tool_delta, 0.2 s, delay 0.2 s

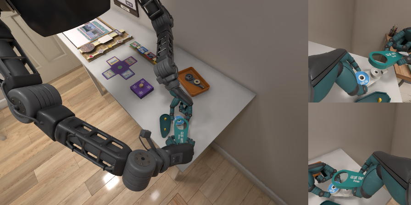R 67 529 187, 11 74 67, 99 0 -16, 25, tips 15 20 124, 15 73 125, 6 46 63, -10 43 56. L 77 581 293, -20 76 -62, -96 -2 29, 25, tips 15 -19 124, 15 -73 125, 6 -44 63, -10 -42 56. Camera 631, -5 83 55, 100 6 0

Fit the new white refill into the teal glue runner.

R500500500500500500485t502518496i502481495m500500500r500500499 L493534499501502498485t501487498i501512498m500500500r500500500
